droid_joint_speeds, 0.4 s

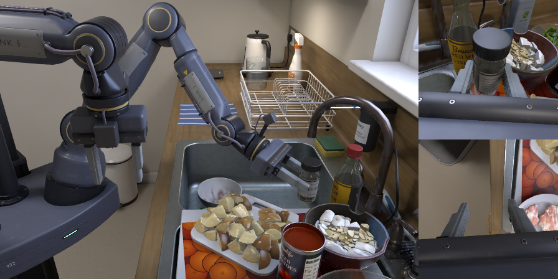R joints -57 40 -20 69 -3 86 82, 416 84 412, 0 0 -100, 66 75 0, 58. L joints 47 26 18 108 157 29 -11, 579 464 292, 92 19 -34, 20 -98 0, 41. Torso joints 533. Camera 877 -165 735, -62 64 -45, 72 70 0

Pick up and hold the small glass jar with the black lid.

[-0.02, 0.20, -0.13, -0.28, 0.13, 0.09, 0.61, 0.47, 0.26, -0.32, 0.39, 0.34, -0.80, -0.09, 0.57, 0.72, 0.000]
